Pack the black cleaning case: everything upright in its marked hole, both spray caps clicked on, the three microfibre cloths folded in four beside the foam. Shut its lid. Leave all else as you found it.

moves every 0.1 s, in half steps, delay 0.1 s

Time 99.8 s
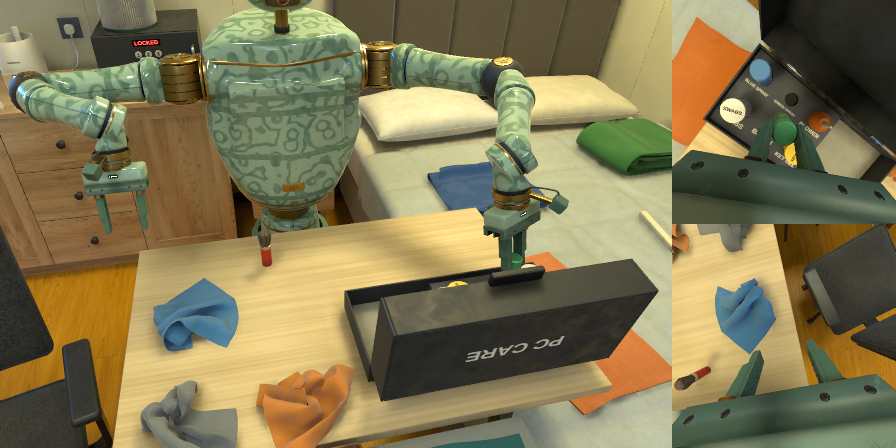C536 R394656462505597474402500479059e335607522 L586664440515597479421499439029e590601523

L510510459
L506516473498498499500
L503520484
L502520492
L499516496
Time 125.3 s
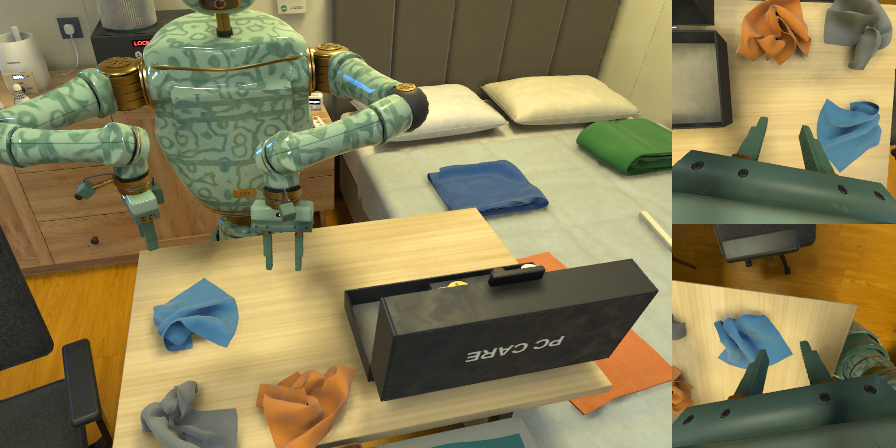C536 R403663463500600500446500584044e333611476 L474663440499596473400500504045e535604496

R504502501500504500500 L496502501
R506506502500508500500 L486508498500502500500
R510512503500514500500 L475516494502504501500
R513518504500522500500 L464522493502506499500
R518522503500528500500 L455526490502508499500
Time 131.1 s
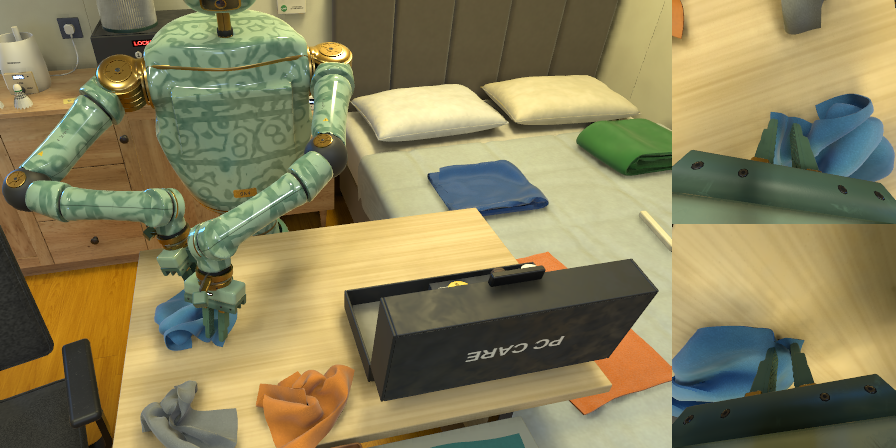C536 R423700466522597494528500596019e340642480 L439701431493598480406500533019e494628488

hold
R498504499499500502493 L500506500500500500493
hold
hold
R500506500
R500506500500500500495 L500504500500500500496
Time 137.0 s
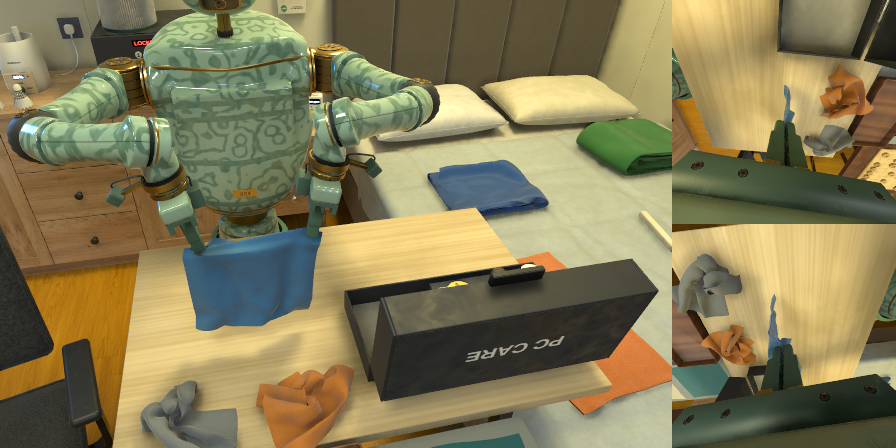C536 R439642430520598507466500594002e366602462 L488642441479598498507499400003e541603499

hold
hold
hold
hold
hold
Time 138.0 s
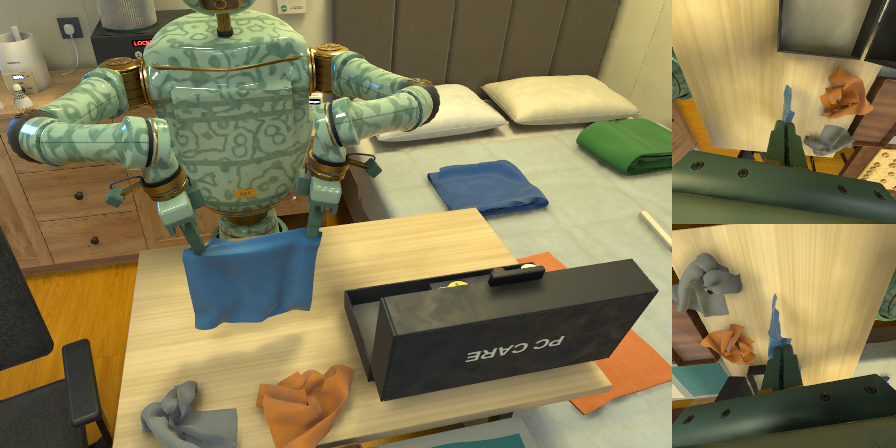C536 R439642430520598507466500594002e366603462 L488642441479598498507499400003e541603499

hold
hold
hold
hold
hold
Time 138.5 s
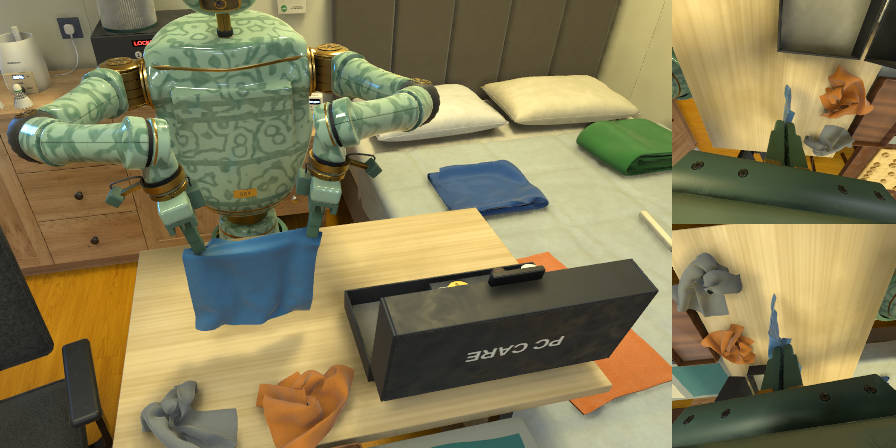C536 R439642430520598507466500594002e366603462 L488642441479598498507499400003e541603499

hold
hold
hold
hold
hold
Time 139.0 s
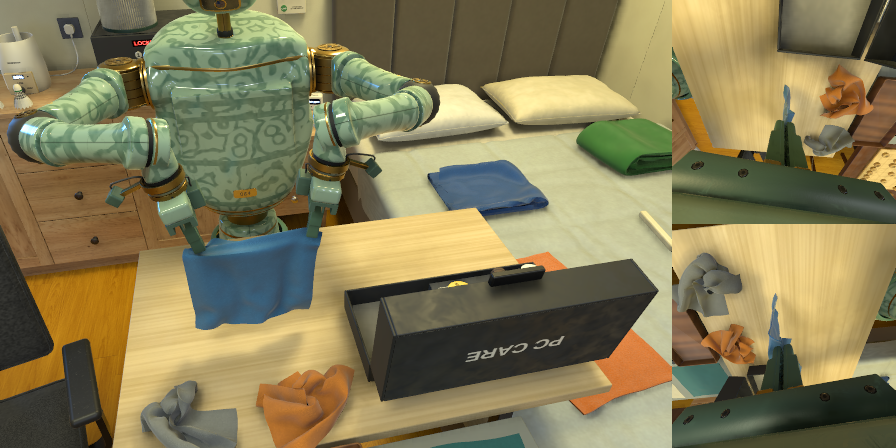C536 R439642430520598507466500594002e366603462 L488642441479598498507499400003e541603499

hold
hold
hold
hold
R495506503499502502500 L501506502
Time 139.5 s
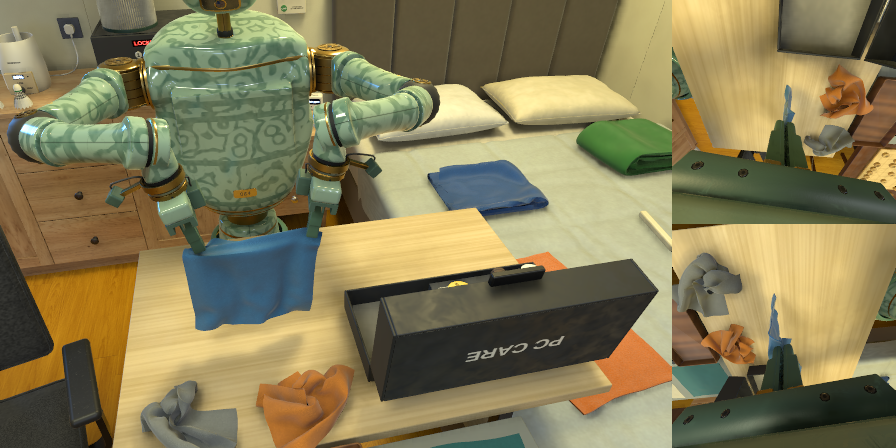C536 R439642430520598507466500594002e366603462 L488642441479598498507499400003e541603499

R496512505 L500512506501498498500
R495522511499504502500 L499522510501496498500
R495532517499506502500 L497530516502496501500
R494538525499506502500 L494536525
R491538535 L493538536501498498500
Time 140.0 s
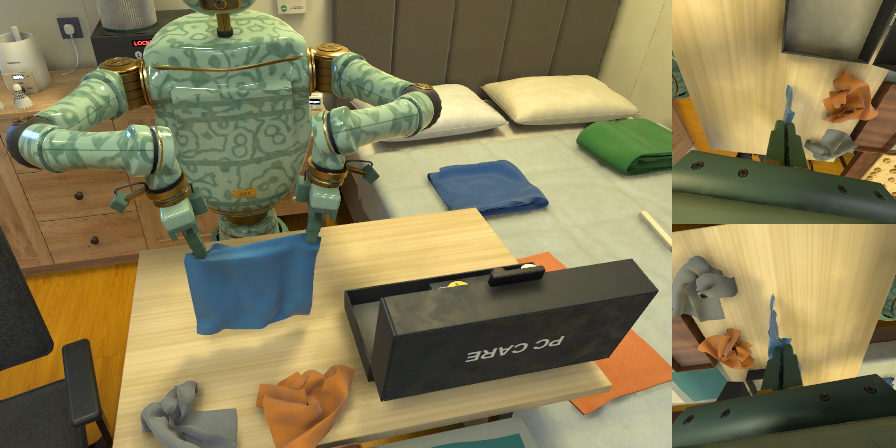C536 R438648433520598506469500595002e365606462 L487648443479598498510500400003e542606500

R490536541 L492534541
R489534543 L491532543
R489534545e479532508 L493534544
R490536545 L493536544
R489536543 L493536544
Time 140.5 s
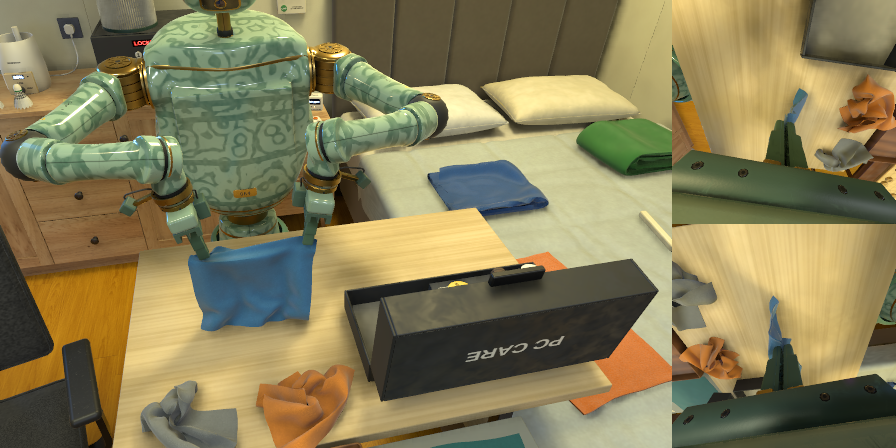C536 R436657444520598506469500595002e358613464 L485657454480598498511500401003e547613504

R489536543 L491536543
R489536543 L491534543
R491536543 L493534544
R490536545 L493536544
R490536545 L493536544
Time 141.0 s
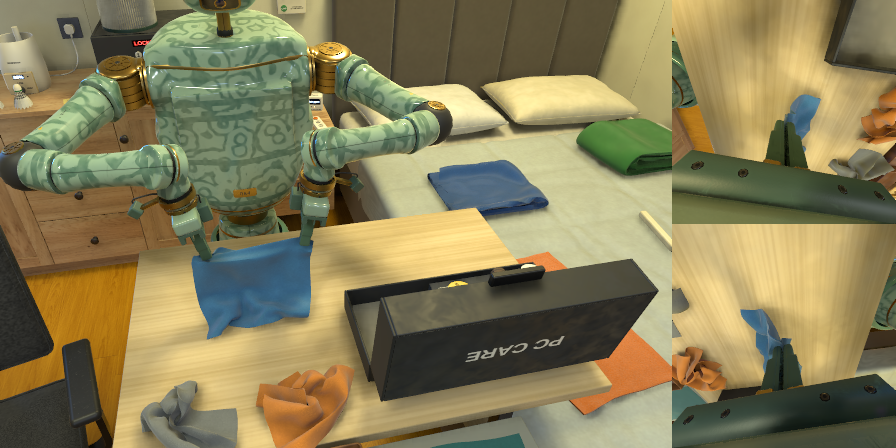C536 R434667455520598506469500595002e353620466 L483667465480598498511500401003e551619509

R489536543 L493536544e509532517
R489534543 L491534543
R489534545499502502500 L491534543
R490534545 L493534544
R490536545 L492534546
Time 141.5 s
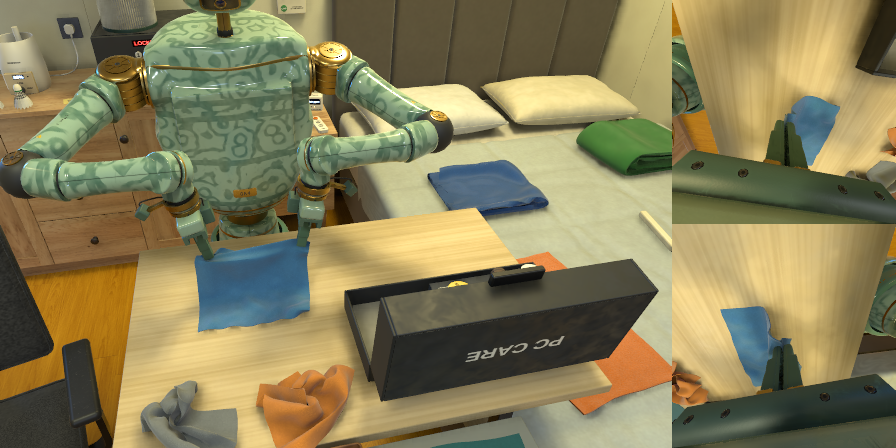C536 R431677467519598506470500595002e349626469 L480676477480598498510500401003e554626513

R491534543 L492534546
R490530539 L492530539
R491526535 L494526534
R494518525 L496520526
R495512515 L497512516
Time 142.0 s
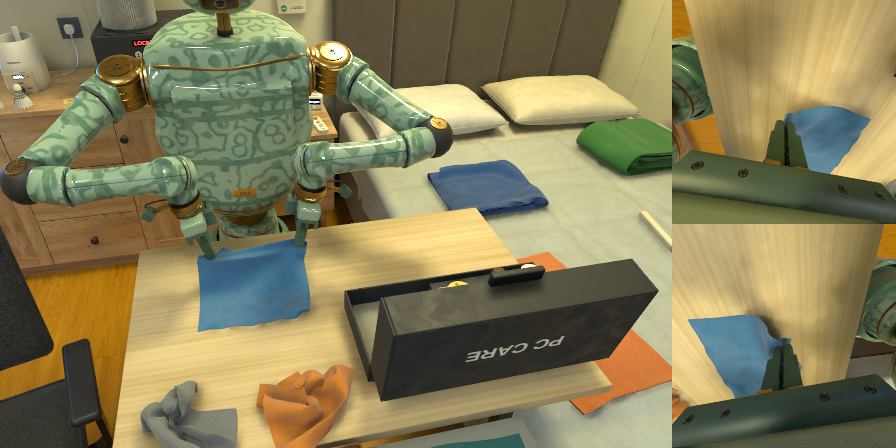C536 R429685477519598506470500595002e347632472 L478684487480598498510500401003e555632518

R496506507
hold
L501500502
hold
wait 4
R499496498 L501498496
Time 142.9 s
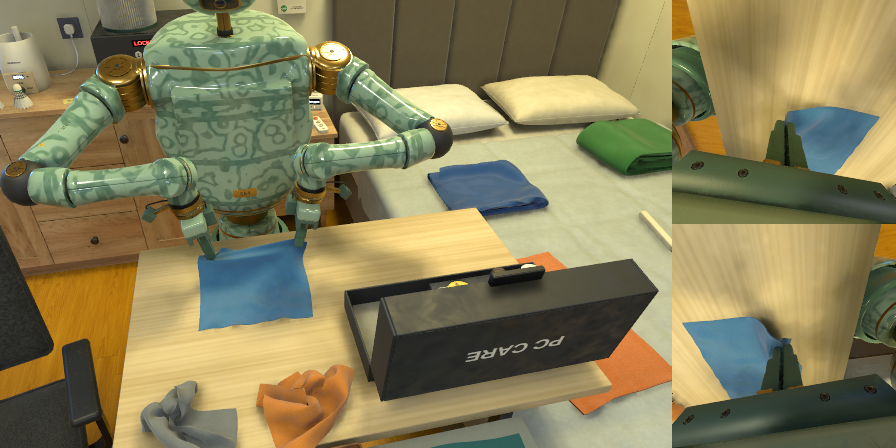C536 R429686478519598506470500595002e346633472 L478686488479598498510500401003e555633518

R500494492 L500496492
R501492484 L501492484
R503490476 L504490474
R505490470 L504488468
R504492466 L505488464
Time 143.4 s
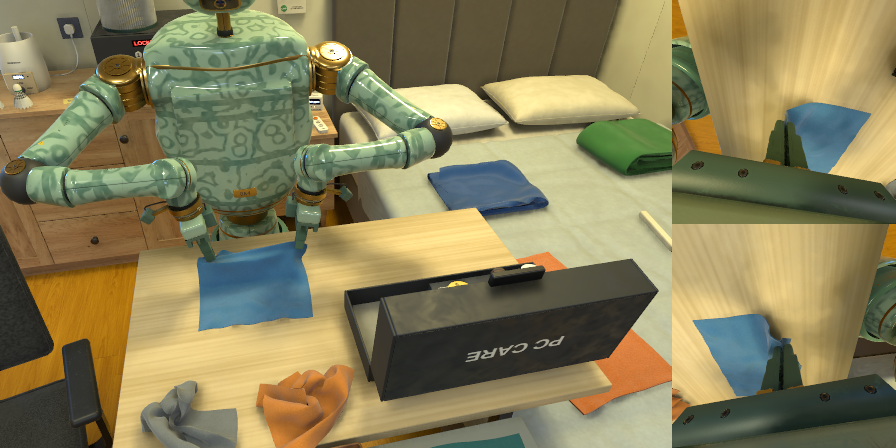C536 R430684474519598506470500595002e347632472 L478684484480598498510501401003e555632517

R505494464 L505494462
R505498464 L504500459
R505504464 L506504460
R505506464 L505506462
R505508464 L505508462
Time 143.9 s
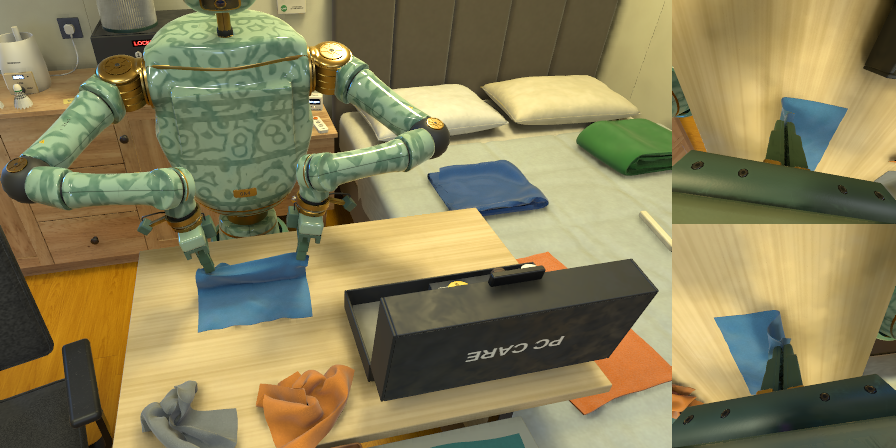C536 R431684464519598506470500595002e349630470 L480684473480598499510501401003e552630513

R504512466 L505510462
R504516468 L505514464
R503518470 L506518466
R505522470 L505522468
R504524472 L505524470
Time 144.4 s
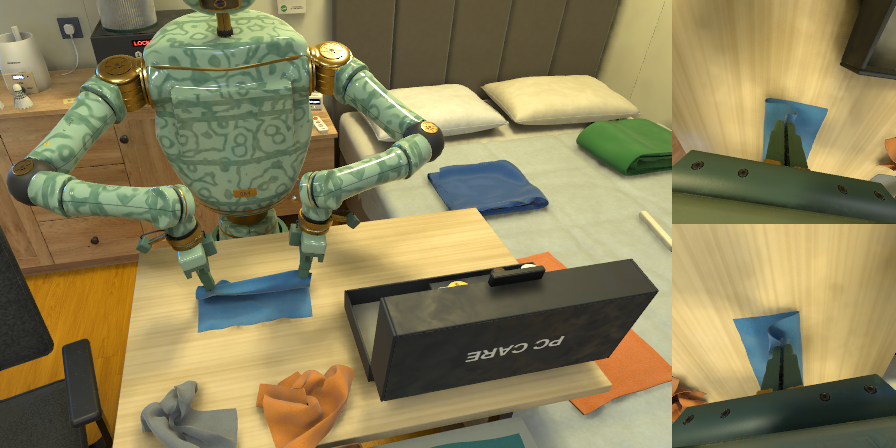C536 R433688454519598506470500595002e352631469 L481688463480598499510501400003e549631510

R503526476 L504526472
R503528478500500500500 L503528476
R503528482 L504528480
R502524486 L505524485
R500516492 L502518492
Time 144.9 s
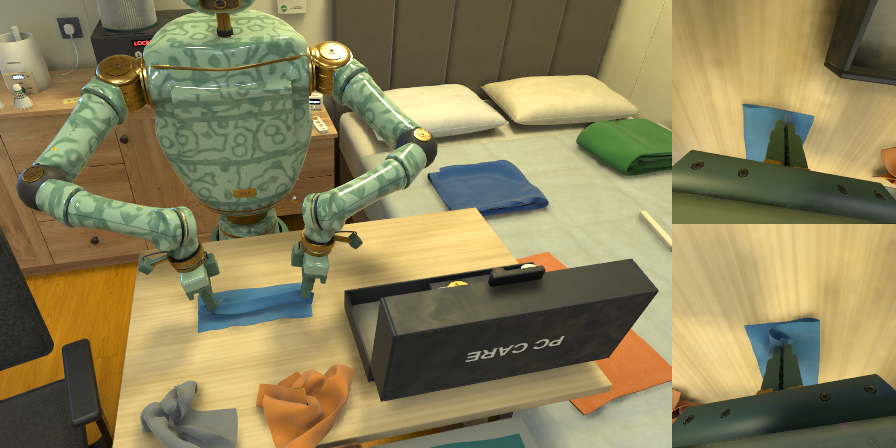C536 R434696448519598507470499595002e356634469 L483696456480598499510501400003e545634508

R501510496 L501510496
R501504498 L501504498
hold
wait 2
R499498504 L499498504
R498496508 L500496508
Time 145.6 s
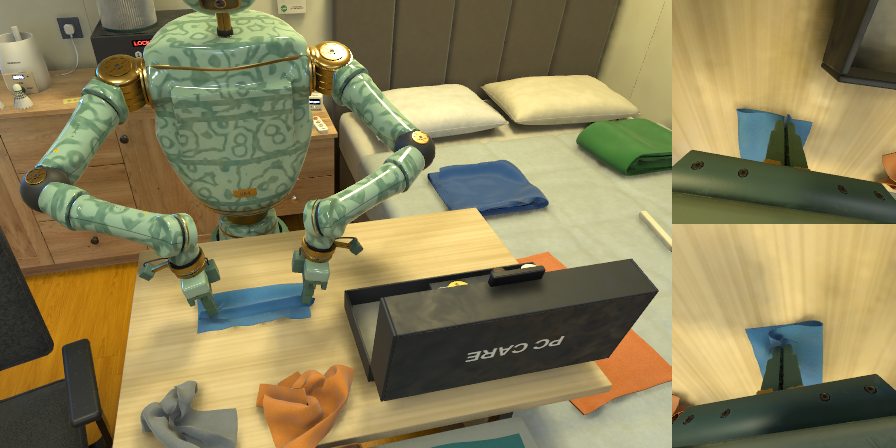C536 R434698447519598506470500595002e357635469 L483698455480598498510500400003e544635507

R497494511 L498496512
R497494516e493506504 L498494514
R498494514 L498494514
R497496510 L499496510
hold
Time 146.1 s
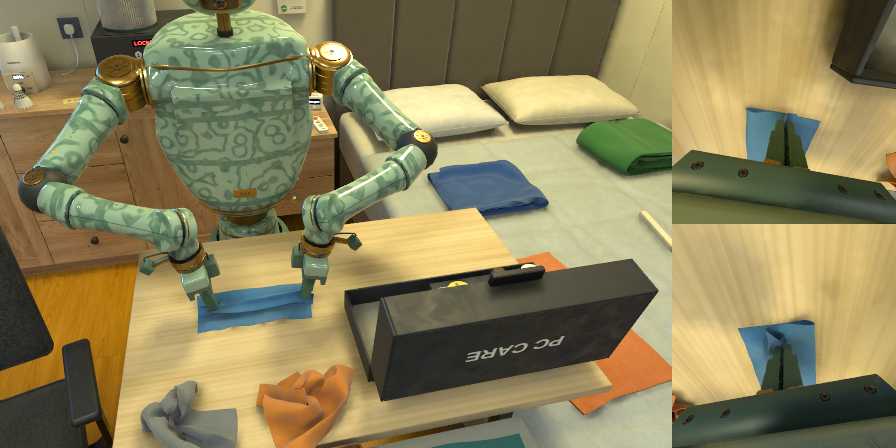C536 R434697450519598506470500595002e355636470 L482697457480598498510500401003e545635509

L499498502
R499500502
hold
R499498502500500500510 L500498500500500500510
R499498502500500500508 L500498500500500500507
R500496500500500500519 L500496500500500500517
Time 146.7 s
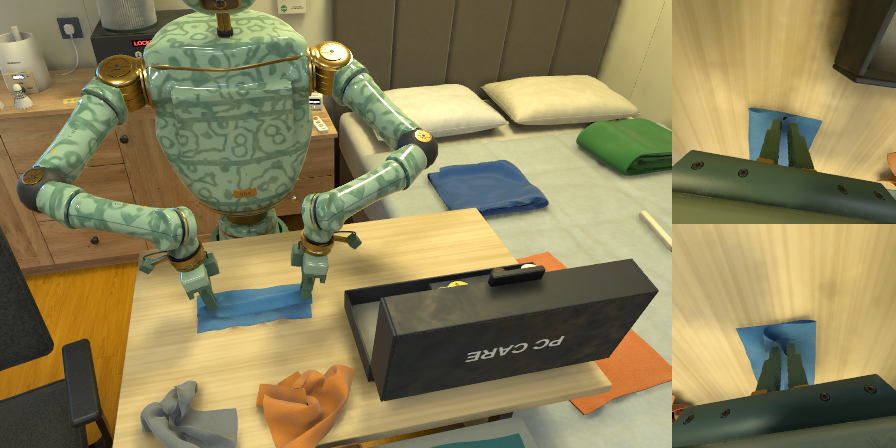C536 R433697450519598506470500595012e355636470 L482697458480598498510500401011e545635509

R500492500 L500492500
R500486500500500500522 L502486501500500500520
R499478498 L502478499
R497468495500500500504 L503470497500500500504
R498460493 L506462495
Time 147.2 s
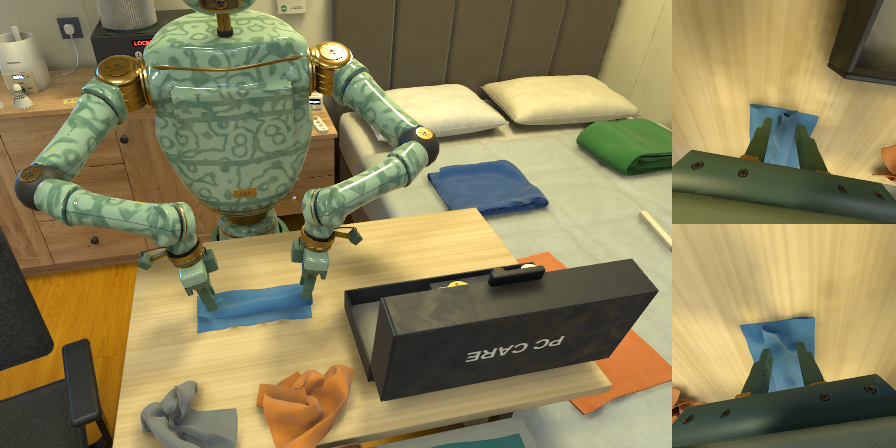C536 R433693450519598506470500595038e354634469 L483693457480598498510500401038e546633508

R498460493 L506458495
R498466493 L504466495
R497476497 L503476497
R498486499 L501486498
R500494500500500500503 L500494500500500500503
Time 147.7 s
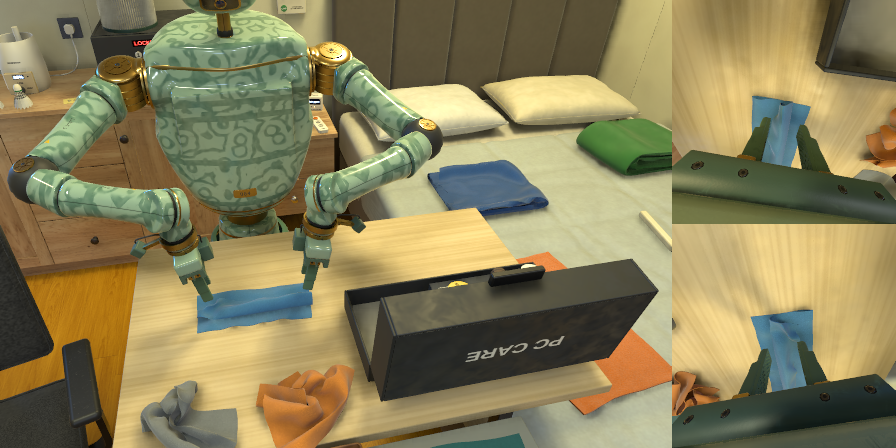C536 R433685448519598506470500595037e354629468 L484685456480598498510500401038e547628507

hold
hold
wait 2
R498502506500500500494 L496502505500498500495
R498506512498502499478 L493504510498498501481
R496510520496506499500 L484508518498494501500
